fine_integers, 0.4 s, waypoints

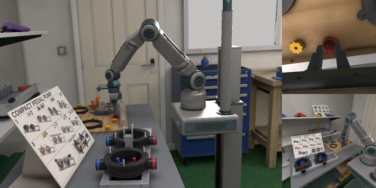R 513 -67 913, -1 0 -100, -4 -100 0, 24. Base. Camera 434 1627 1399, -5 -97 -22, -100 6 -4
51328,-6655,91306,31402,-658,-81,2382,0,0,0

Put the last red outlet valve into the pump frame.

51356,-6646,90418,31407,-668,-60,2382,4,0,-1
